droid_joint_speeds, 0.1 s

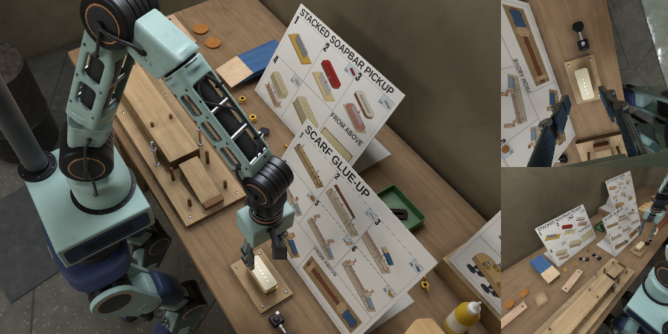R joints 22 18 -38 119 15 47 20, 255 -332 150, 1 0 -100, -100 0 -1, 56. Torso joints 382. Base. Camera -23 -699 1110, 32 49 -81, 85 -53 1

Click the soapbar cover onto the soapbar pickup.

done
